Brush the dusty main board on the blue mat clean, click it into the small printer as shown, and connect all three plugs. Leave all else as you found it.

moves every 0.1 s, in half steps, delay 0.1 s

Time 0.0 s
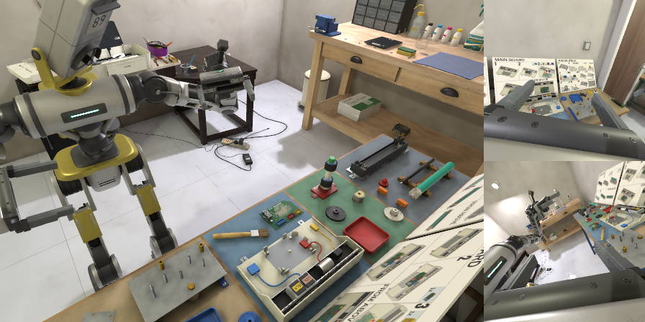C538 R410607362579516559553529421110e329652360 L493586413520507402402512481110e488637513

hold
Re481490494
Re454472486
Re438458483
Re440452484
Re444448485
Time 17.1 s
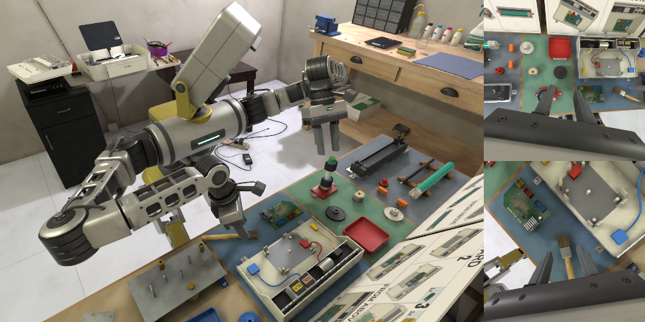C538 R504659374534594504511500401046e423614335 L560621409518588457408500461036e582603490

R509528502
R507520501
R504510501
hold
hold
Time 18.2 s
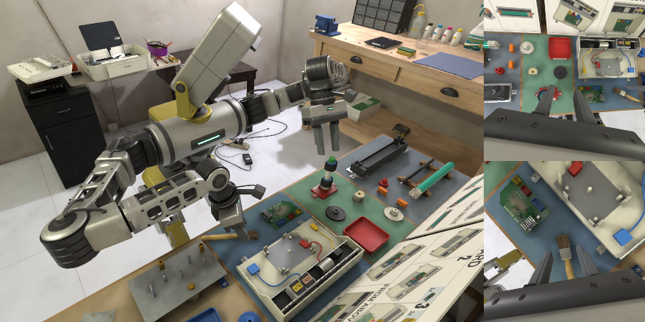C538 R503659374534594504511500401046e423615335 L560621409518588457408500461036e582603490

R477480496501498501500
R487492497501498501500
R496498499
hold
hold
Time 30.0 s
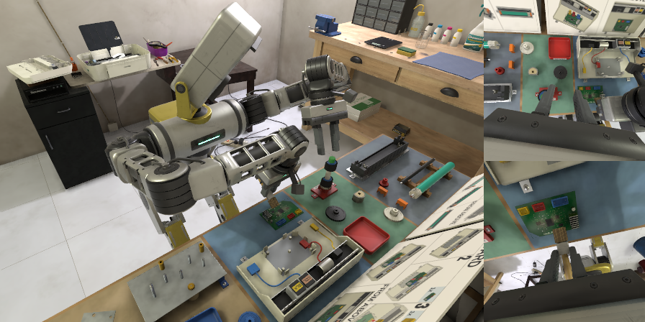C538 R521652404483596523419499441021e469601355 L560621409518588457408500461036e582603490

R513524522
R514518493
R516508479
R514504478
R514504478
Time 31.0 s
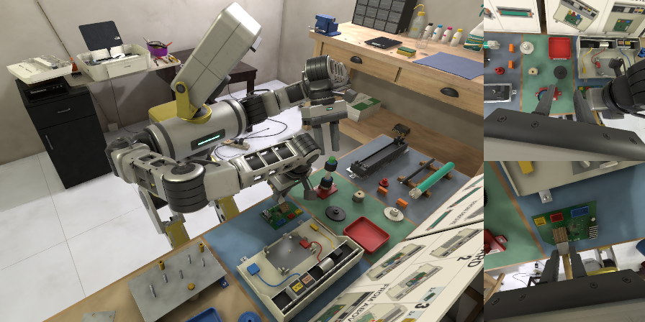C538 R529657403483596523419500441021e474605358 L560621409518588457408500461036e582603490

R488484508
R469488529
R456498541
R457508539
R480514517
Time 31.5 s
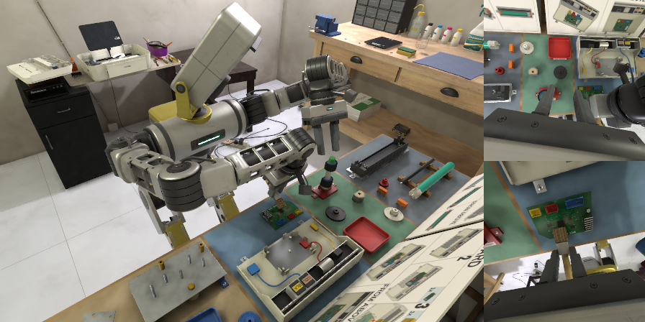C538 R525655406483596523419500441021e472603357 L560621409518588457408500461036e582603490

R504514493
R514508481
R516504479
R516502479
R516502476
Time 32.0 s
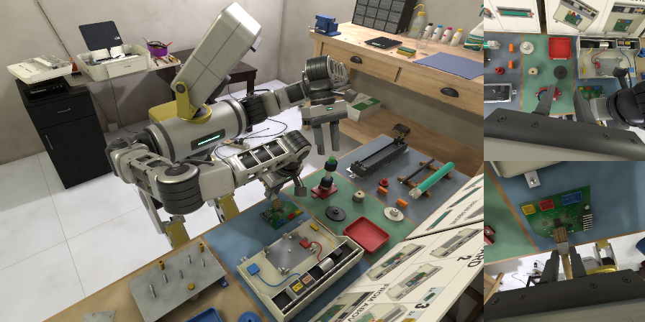C538 R524657406483596523419500441021e472604356 L560621409518588457408500461036e582603490

R516502476
R516502479
R513496482
R506488490
R489484509
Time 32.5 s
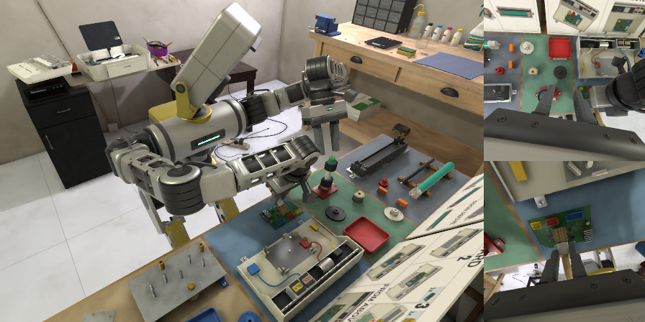C538 R528657400483596523419500441021e473605356 L560621409518588457408500461036e582603490

R471488530
R460498542
R460508542
R480514520
R502514494
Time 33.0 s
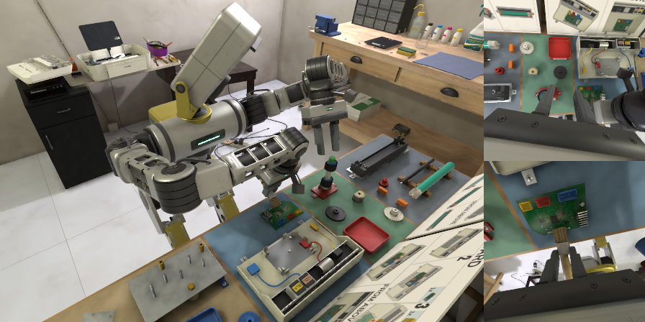C538 R521656407483596523419500441021e470603355 L560621409518588457408500461036e582603490

R513508479
R516502476
R517502478
R517502478
R516502479
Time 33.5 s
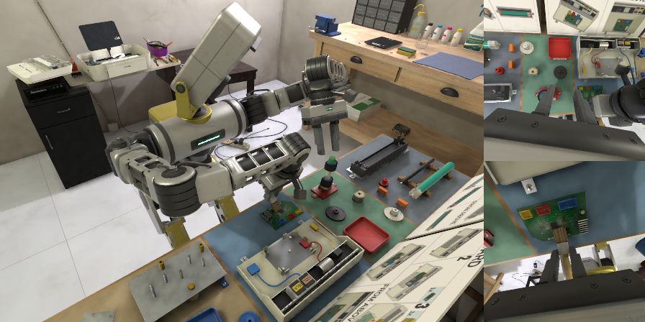C538 R524657404483596523419500441021e470604355 L560621409518588457408500461036e582603490

R514502478
R513494482
R509486487
R495472490
R481466488
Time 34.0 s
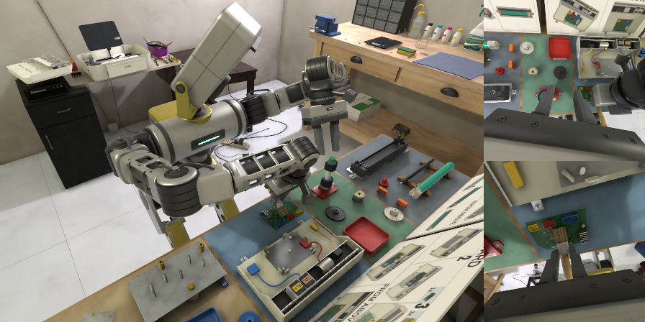C538 R527656399483596523419500441021e471604355 L560621409518588457408500461036e582603490

R469470486
R465482488
R465492488
R468498488
R480500493
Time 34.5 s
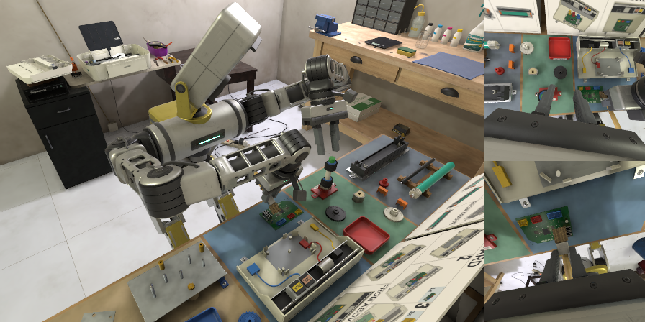C538 R520650395483596523419500441021e464601351 L560621409518588457408500461036e582603490

R493500496
hold
R500500500
hold
hold
R514502520
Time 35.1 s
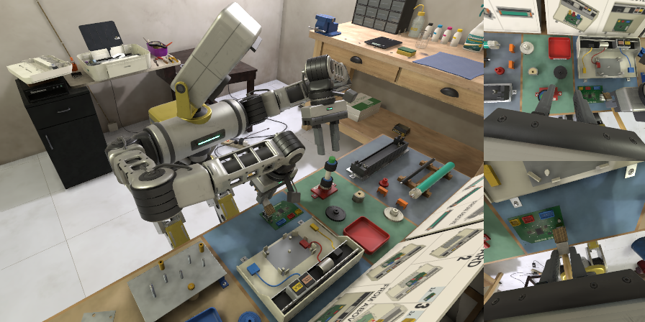C538 R517650394483596523419500441021e462601350 L560621409518588457408500461036e582603490

R527504542
R536510559
R539518564500502500500
R539526559
R534528543
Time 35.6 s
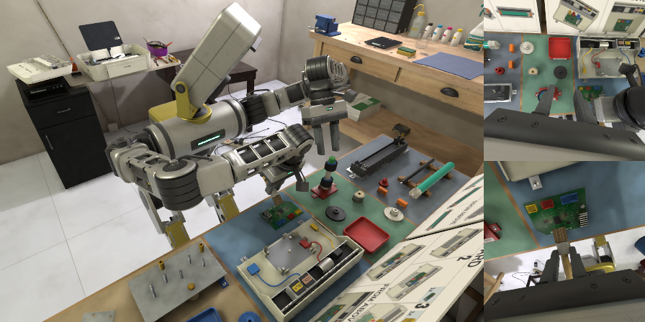C538 R525653407482596523419499441021e471602357 L560621409518588457408500461036e582603490

R525522517
R515516495
R510508485
R512502484
R512500484
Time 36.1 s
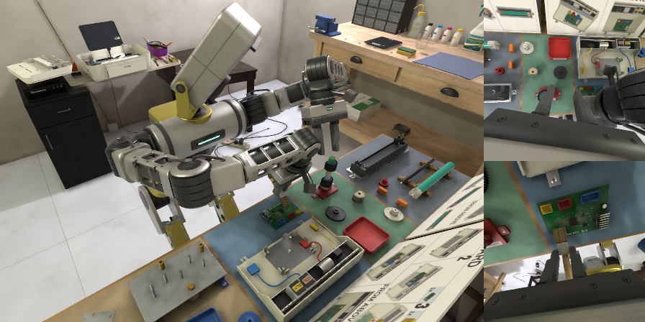C538 R530657409483596523419500442021e477604361 L560621409518588457408500461036e582603490

R510500485
R510500485
R510500485
R510494485
R508486488
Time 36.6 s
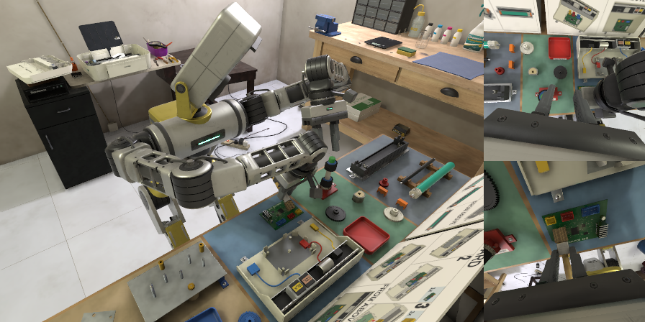C538 R533657405483596523419500442021e477605361 L560621409518588457408500461036e582603490

R491482508
R473488527
R465500533
R471510527
R488514511
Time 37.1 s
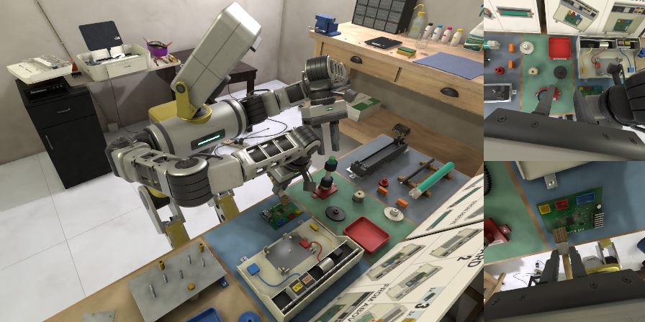C538 R529655409483596523419500441021e476603360 L560621409518588457408500461036e582603490

R504514493
R510508485
R510502485
R512500484
R512500484
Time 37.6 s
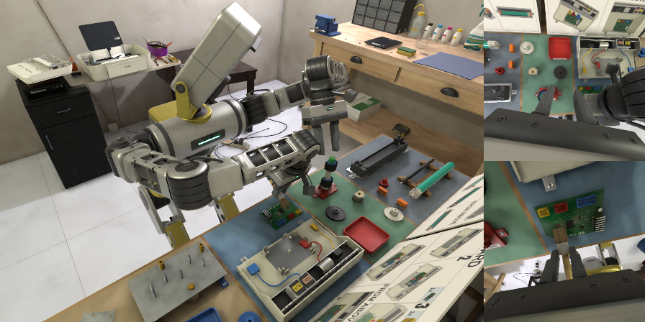C538 R530657407483596523419500442021e476605360 L560621409518588457408500461036e582603490

R510502485
R510500485
R510494485
R505486488
R477482499497500503500
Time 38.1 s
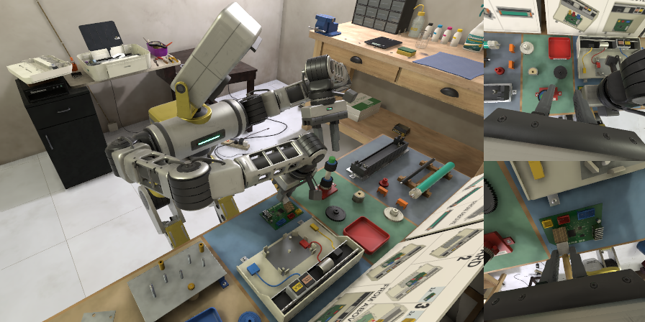C538 R532656403483596523419499442021e476605360 L560621409518588457408500461036e582603490

R448486507493500507500
R434498508492500509500
R439508505494500510500
R467514495
R496514489
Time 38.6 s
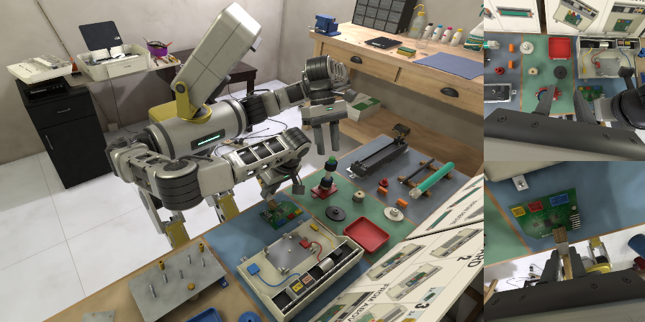C538 R519656404477596518419491442021e471602357 L560621409518588457408500461036e582603490

R510510485
R512504484
R512500484
R510500485
R512500487
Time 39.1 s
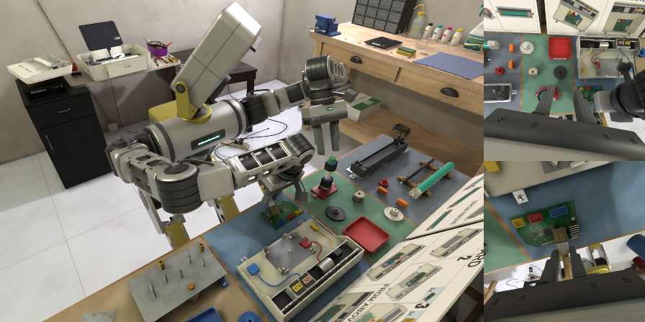C538 R522657400476595518419491442021e471603356 L560621409518588457408500461036e582603490

R512500487
R510492485
R508486488
R492484509
R476488530
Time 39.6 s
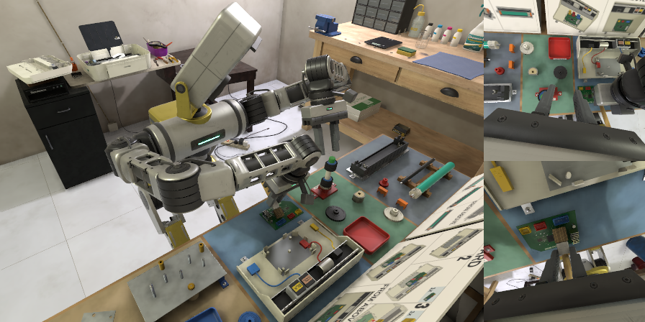C538 R524655397476595518419491442021e472603356 L560621409518588457408500461036e582603490

R471498536
R475510531
R489514512
R504514493
R512508484
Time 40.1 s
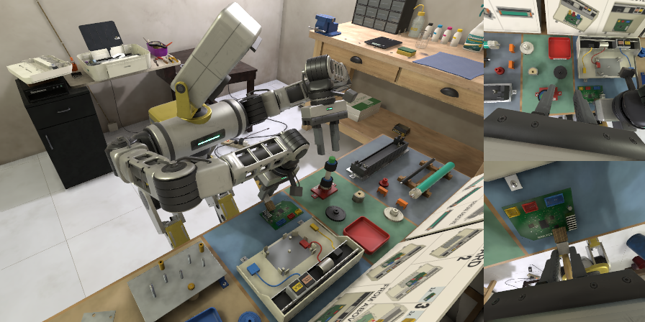C538 R519656403476595518419491442021e470602356 L560621409518588457408500461036e582603490

R510504485
R510500485
R512500484
R510500485
R510500485
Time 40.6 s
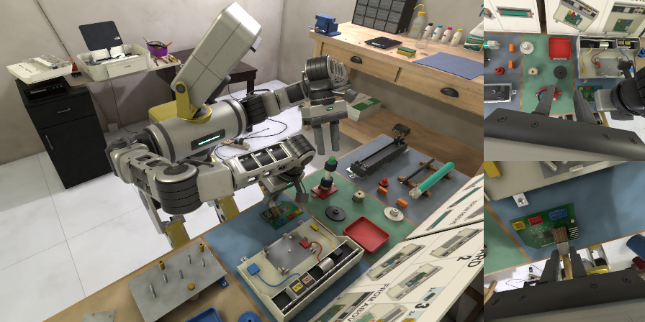C538 R522657399476595518419491442021e471603356 L560621409518588457408500461036e582603490

R512494487
R509484487
R496472489503500497500
R484466491505500491500
R470470492506500490500
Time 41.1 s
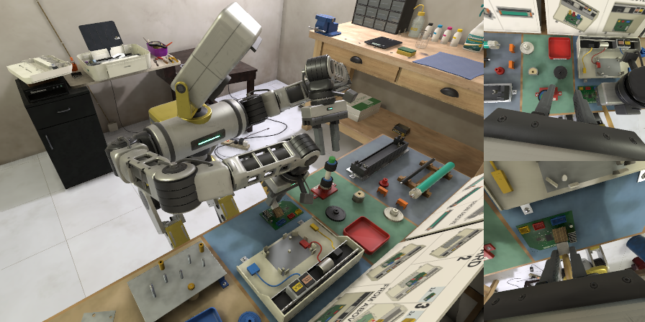C538 R523653396478596519419493442021e470603355 L560621409518588457408500461036e582603490

R464478492507500493500
R476488494504500496500
R491496498
hold
hold
hold
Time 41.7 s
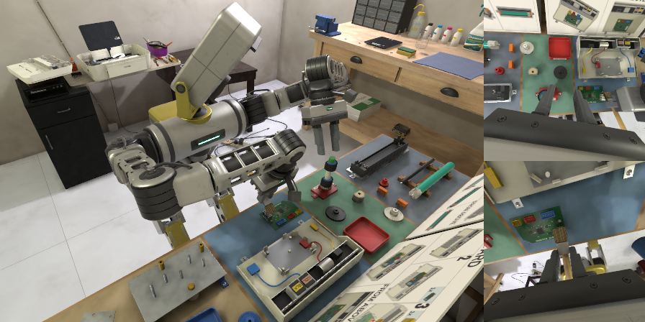C538 R517649394483596523419499442021e462601350 L560621409518588457408500461036e582603490

R511504521506500502500
R524508545509500505500
R535514563510498506500
R538520569512500508500
R534526562512500508500
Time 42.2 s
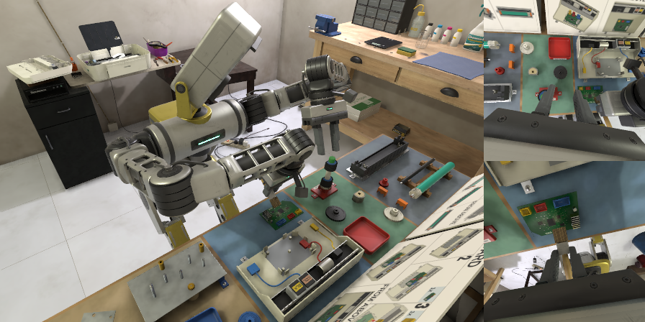C538 R523651404479594528419500441021e469603354 L560621409518588457408500461036e582603490

R530528548509500505500
R522524520
R515518495
R513508482500500500500
R514508478
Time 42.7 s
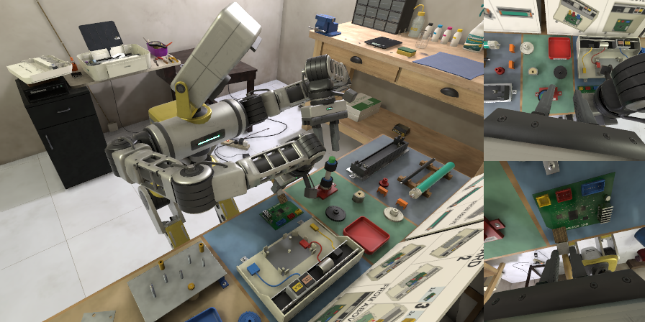C538 R529656411476591533419500441021e478608360 L560620409518588457408500461036e582603490

R514506478
R514506478
R513506479
R513504479
R512498481
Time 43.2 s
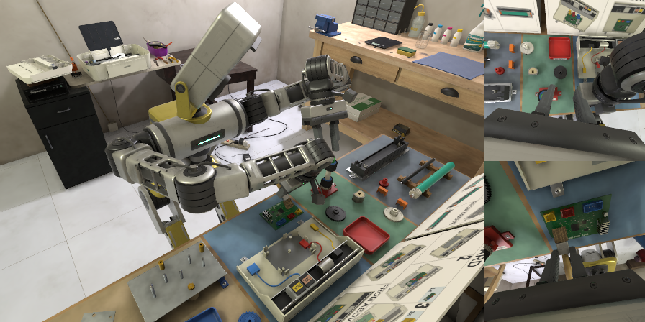C538 R533657406476591533419500441021e479609361 L560621409518588457408500461036e582603490

R505490488
R480484504
R456484517
R443496522
R447510520e470490473
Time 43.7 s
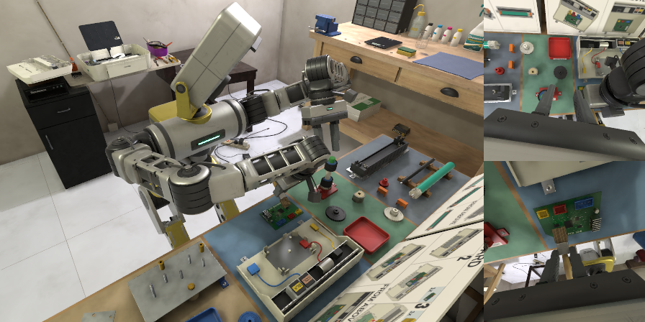C538 R528654406476591533419500441021e477607359 L560621409518588457408500461036e582603490

R473516506
R498514490
R512510481
R514504481
R514504481
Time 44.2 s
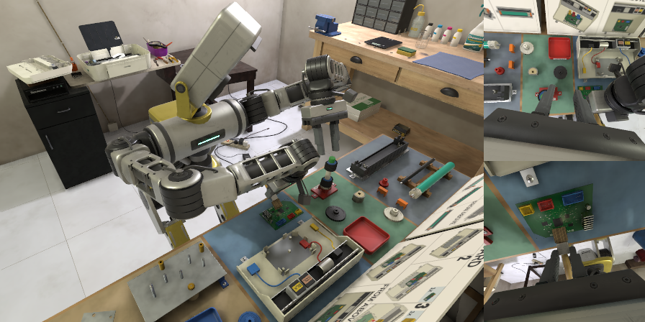C538 R524657406476591533419500441021e473607356 L560621409518588457408500461036e582603490

R514504481
R514504481
R514504481
R513496482
R508488488
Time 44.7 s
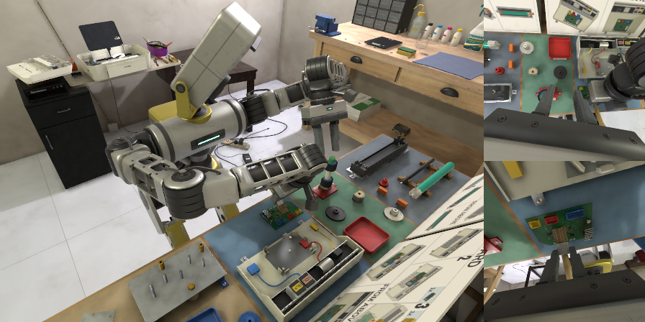C538 R528657401476591533419500441021e474608357 L560621409518588457408500461036e582603490

R482484505499500501500
R456486520496500504500
R446498525496500507500
R452510521496500507500
R475516507
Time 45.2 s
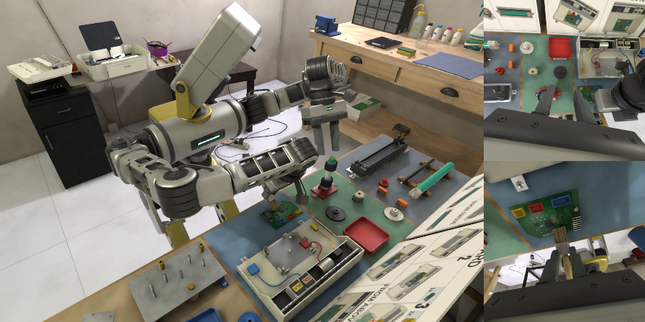C538 R520655404473591531419496441021e471605355 L560621409518588457408500461036e582603490

R498514490
R510508482
R514504481
R516504479
R514504481
